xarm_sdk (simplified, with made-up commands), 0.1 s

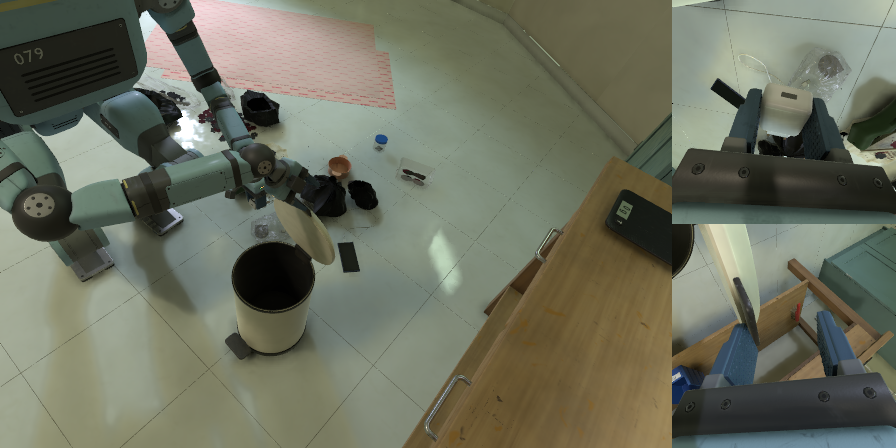R 634 254 637, 38 57 -73, -20 82 54, 59. L 375 319 343, 18 0 -98, -98 12 -18, 41. Camera 1061 -280 1373, -32 54 -77, 75 65 14
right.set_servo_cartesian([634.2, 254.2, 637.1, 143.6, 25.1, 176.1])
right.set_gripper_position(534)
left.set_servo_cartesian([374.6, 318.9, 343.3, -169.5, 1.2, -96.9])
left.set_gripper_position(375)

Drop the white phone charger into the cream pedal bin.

right.set_servo_cartesian([637.0, 288.2, 640.6, 148.9, 25.0, 179.8])
left.set_servo_cartesian([398.9, 282.5, 372.7, -169.6, 0.2, -102.4])
left.set_gripper_position(289)
